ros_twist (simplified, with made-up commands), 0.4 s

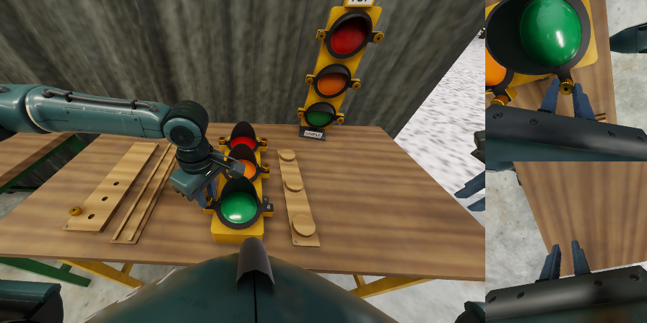R 320 -448 1024, 0 0 -100, 100 0 0, 20. L 337 105 959, -1 0 -100, -87 49 0, 24. Base. Head 3 44. Camera 111 4 1308, 72 4 -69, 5 -100 0

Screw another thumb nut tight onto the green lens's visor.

right_twist: {linear: {x: 0.000, y: 0.000, z: 0.000}, angular: {x: 0.00, y: 0.00, z: 0.00}}
right_gripper: {position: 0.020}
left_twist: {linear: {x: 0.000, y: -0.001, z: -0.002}, angular: {x: 0.00, y: 0.01, z: 0.02}}
left_gripper: {position: 0.000}
cmd_vel: {linear: {x: 0.000, y: 0.000}, angular: {z: 0.000}}
head: {pan: 0.00, tilt: 0.00}
